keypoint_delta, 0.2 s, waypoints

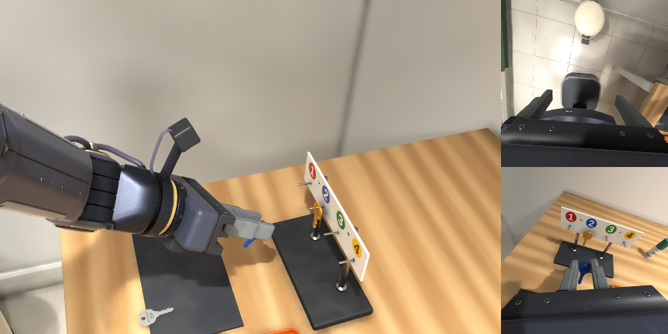R 19 527 441, 80 54 26, 48 -31 -82, 22. L -616 361 428, 0 100 0, 90 0 43, 110. Camera 633, 2 70 72, 100 -2 0

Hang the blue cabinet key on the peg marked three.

R514509488521467499508478509 L500500500500500500500500500
